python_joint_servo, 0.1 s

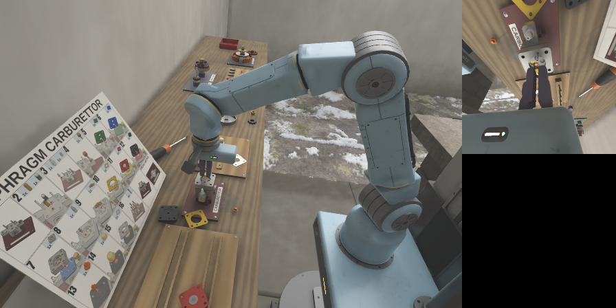R joints -19 25 -25 99 -7 68 61, 551 5 106, 0 -1 -100, 100 0 0, 5. Torso joints 432. Camera 450 539 579, 5 -80 -60, -99 -13 8
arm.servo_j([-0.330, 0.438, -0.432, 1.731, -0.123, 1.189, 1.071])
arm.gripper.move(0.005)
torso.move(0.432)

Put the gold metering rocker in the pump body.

arm.servo_j([-0.328, 0.445, -0.430, 1.740, -0.114, 1.172, 1.073])
arm.gripper.move(0.002)
